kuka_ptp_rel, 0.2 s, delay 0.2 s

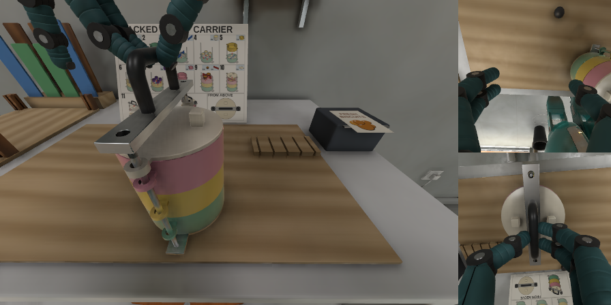R joints 109 29 -74 99 104 -88 4, 354 67 226, -1 2 -100, 2 100 2, 6, tips 0 -13 145, 12 11 146, -12 10 147. L joints 80 74 -55 115 -81 98 -31, 403 248 217, 0 0 -100, -1 -100 0, 88, tips 0 53 146, 12 -52 147, -12 -52 146. Torso joints 484. Base. Head 0 37. Camera 195 0 234, 80 0 -60, 0 -100 0

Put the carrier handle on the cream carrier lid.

R: PTP_REL {A1 -0.43, A2 -0.11, A3 -0.28, A4 0.17, A5 -0.49, A6 0.32, A7 0.10}
R: GRIP(0.0)
L: GRIP(88.1)
